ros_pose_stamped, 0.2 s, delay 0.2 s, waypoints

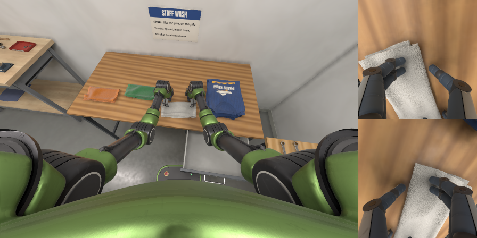R 665 -97 842, -13 -6 -99, -91 -38 14, 48, tips 0 -33 145, 12 32 146, -12 32 146. L 668 86 842, -13 6 -99, 90 -41 -15, 47, tips 0 32 145, 12 -32 147, -12 -32 146. Base. Head 0 63. Camera 99 0 1663, 45 0 -89, 0 -100 0
right_pose: {position: {x: 0.6653, y: -0.0970, z: 0.8418}, orientation: {x: 0.831, y: -0.552, z: -0.039, w: 0.060}}
right_gripper: {position: 0.0485}
right_thumb: {thumb_x: 0.0000, thumb_y: -0.0333, thumb_z: 0.1452}
right_index: {index_x: 0.0115, index_y: 0.0322, index_z: 0.1462}
right_middle: {middle_x: -0.0115, middle_y: 0.0324, middle_z: 0.1464}
left_pose: {position: {x: 0.6679, y: 0.0864, z: 0.8421}, orientation: {x: -0.837, y: -0.542, z: 0.039, w: 0.063}}
left_gripper: {position: 0.0474}
left_thumb: {thumb_x: 0.0000, thumb_y: 0.0325, thumb_z: 0.1454}
left_index: {index_x: 0.0115, index_y: -0.0323, index_z: 0.1466}
left_middle: {middle_x: -0.0115, middle_y: -0.0318, middle_z: 0.1464}
base: {forward: 0.0000, left: 0.0000, turn_left: 0.000}
head: {pan: -0.002, tilt: 1.099}

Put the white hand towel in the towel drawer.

right_pose: {position: {x: 0.6613, y: -0.0970, z: 0.8398}, orientation: {x: 0.831, y: -0.552, z: -0.043, w: 0.063}}
right_gripper: {position: 0.0129}
right_thumb: {thumb_x: 0.0000, thumb_y: -0.0106, thumb_z: 0.1391}
right_index: {index_x: 0.0115, index_y: 0.0143, index_z: 0.1423}
right_middle: {middle_x: -0.0115, middle_y: 0.0145, middle_z: 0.1424}
left_pose: {position: {x: 0.6638, y: 0.0863, z: 0.8405}, orientation: {x: -0.837, y: -0.541, z: 0.045, w: 0.073}}
left_gripper: {position: 0.0371}
left_thumb: {thumb_x: 0.0000, thumb_y: 0.0255, thumb_z: 0.1444}
left_index: {index_x: 0.0115, index_y: -0.0263, index_z: 0.1456}
left_middle: {middle_x: -0.0115, middle_y: -0.0268, middle_z: 0.1454}
base: {forward: -0.0002, left: 0.0000, turn_left: -0.001}
head: {pan: -0.009, tilt: 1.101}
